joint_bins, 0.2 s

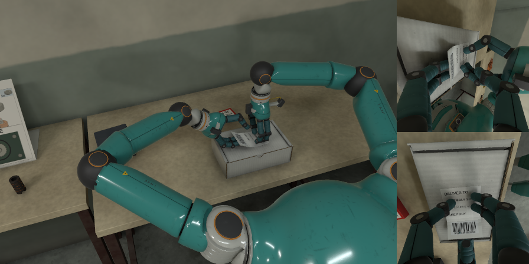R joints 134 49 -73 97 109 -97 -101, 473 -26 91, -2 1 -100, -100 -1 2, 28, tips 0 -22 145, 12 22 146, -12 22 146. L joints 134 83 -93 116 -33 39 -52, 471 38 118, 1 -82 -57, 0 -57 82, 44, tips 0 31 145, 12 -30 147, -12 -30 146. Torso joints 323. Base. Camera -298 365 837, 74 -18 -65, -28 -96 -6

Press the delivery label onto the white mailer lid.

128 128 128 128 128 128 128 60 128 128 128 128 128 128 128 128 128 126 131 129 128 129 130 125 89 128 128 128 128 128 128 128 128 128 128 128 128 128
